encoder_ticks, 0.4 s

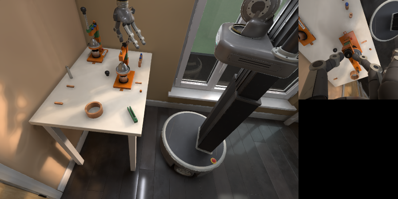R joints 18 48 29 91 -44 57 -160, 664 24 1028, 0 0 -100, -97 24 0, 23, tips 0 -25 176, 30 125 157, 0 22 178, -30 125 157. Torso joints 916. Base. Camera 254 767 1426, 18 -65 -74, -93 -35 8
2257,2591,2381,3080,1553,2699,233,23,0,-25,176,30,125,157,0,22,178,-30,125,157,916,0,0,2048

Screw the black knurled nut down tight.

2246,2602,2364,3076,1565,2686,299,5,0,-20,175,30,122,159,0,14,176,-30,123,158,916,0,0,2048
